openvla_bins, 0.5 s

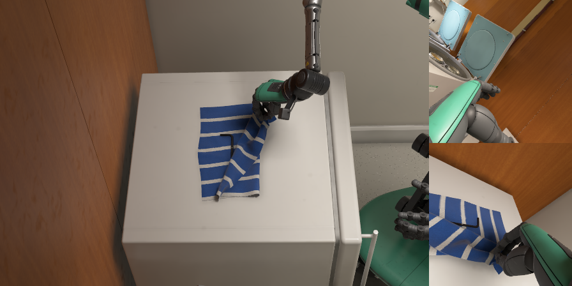R 134 -68 1866, 0 57 82, -85 -44 30, 0, tips 15 48 121, 21 56 125, 4 54 124, -12 51 122, -27 53 109. L 406 120 1482, -89 -34 29, 44 -55 71, 96, tips 15 12 123, 21 -106 124, 4 -106 125, -13 -107 122, -28 -104 102. Camera 1518, -6 -59 -80

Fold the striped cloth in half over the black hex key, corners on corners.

74 100 125 144 69 114 0 128 128 128 128 128 128 128 128 128 128 128 128 128 128 128 128 128 128 128 128 128 255 128 128 128 128 128 128 128 128 128 128 128 128 128 128 128
